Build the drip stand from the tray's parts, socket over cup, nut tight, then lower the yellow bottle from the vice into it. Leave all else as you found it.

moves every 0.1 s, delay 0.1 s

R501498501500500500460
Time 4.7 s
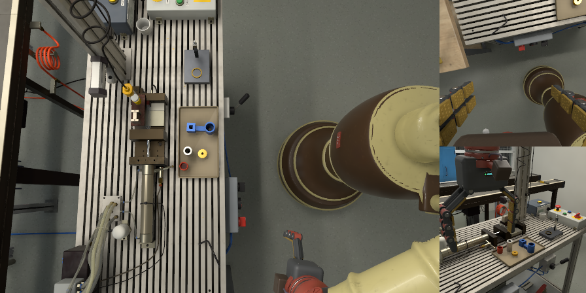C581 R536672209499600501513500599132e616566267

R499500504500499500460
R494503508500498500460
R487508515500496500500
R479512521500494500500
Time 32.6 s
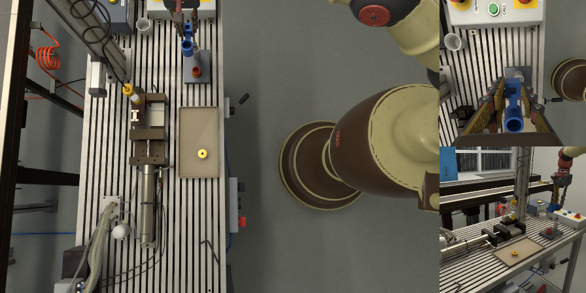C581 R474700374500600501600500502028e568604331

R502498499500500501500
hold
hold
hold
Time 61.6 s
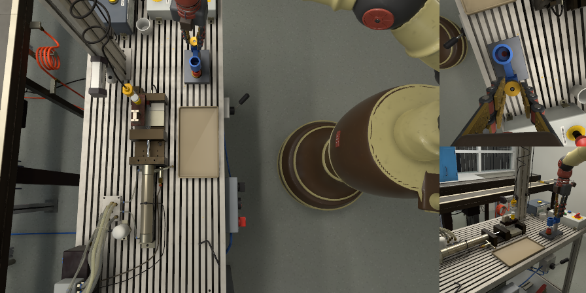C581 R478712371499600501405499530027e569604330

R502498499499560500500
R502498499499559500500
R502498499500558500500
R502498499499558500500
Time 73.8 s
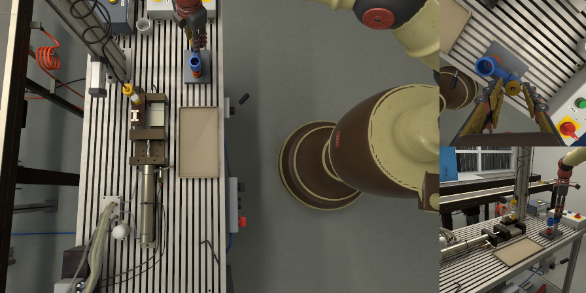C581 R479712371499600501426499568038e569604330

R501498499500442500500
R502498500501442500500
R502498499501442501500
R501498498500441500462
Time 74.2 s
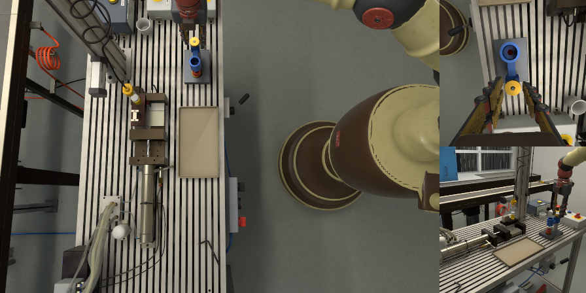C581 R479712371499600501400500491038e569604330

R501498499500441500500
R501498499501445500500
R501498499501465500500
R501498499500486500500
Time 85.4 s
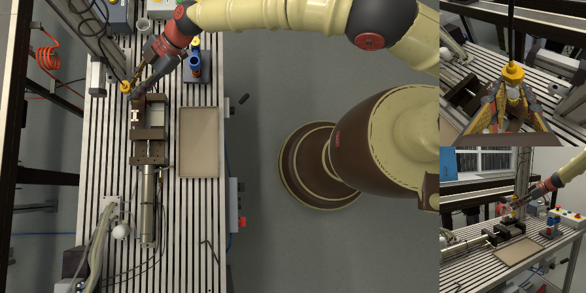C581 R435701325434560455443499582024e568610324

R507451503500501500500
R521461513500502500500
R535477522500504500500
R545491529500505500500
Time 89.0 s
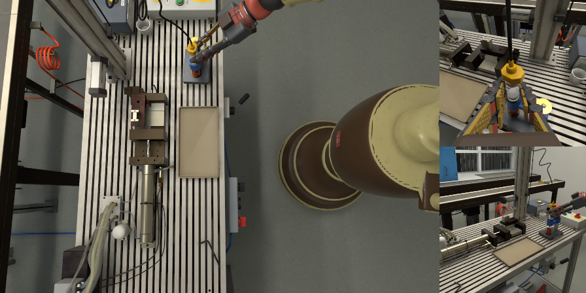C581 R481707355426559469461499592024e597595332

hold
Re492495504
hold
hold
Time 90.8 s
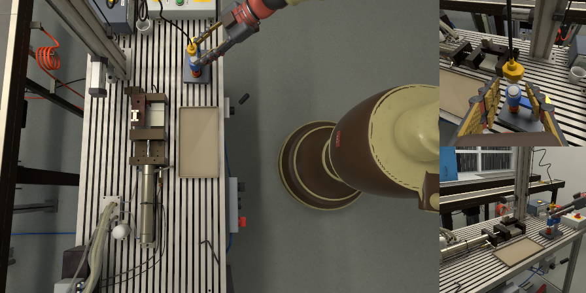C581 R484706357425559469462499592052e597593333

R535470513
R534472512
R526479509
R517486505
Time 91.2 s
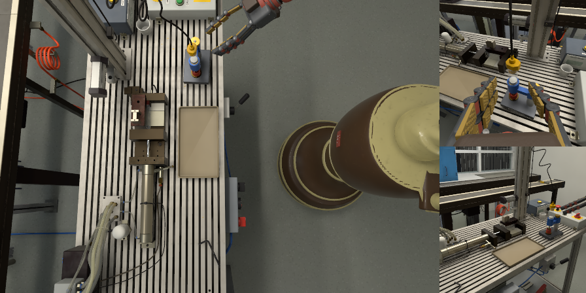C581 R498695362425559470462499592060e608585331

R508492503
hold
hold
hold
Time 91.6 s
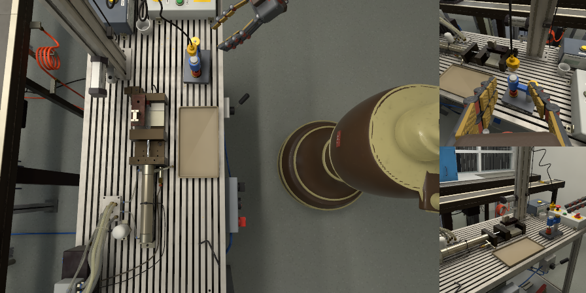C581 R501693363426559470462499592060e611583331

hold
hold
hold
hold
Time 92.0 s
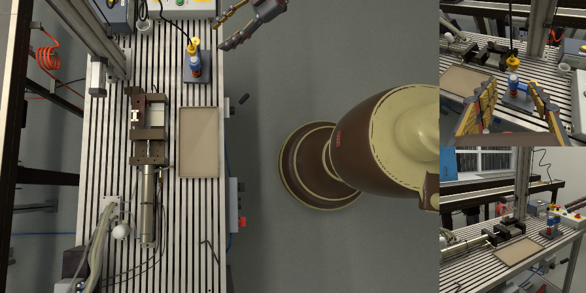C581 R501693363426559469461499592060e611583331

hold
hold
hold
hold
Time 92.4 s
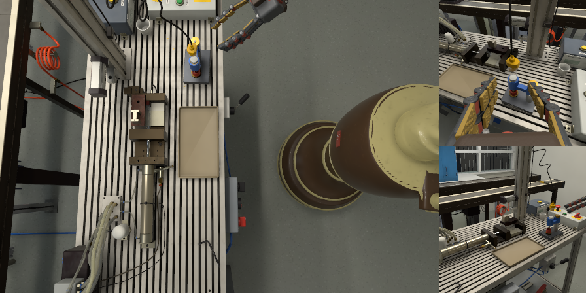C581 R501693363426559469461499592060e611583331

done
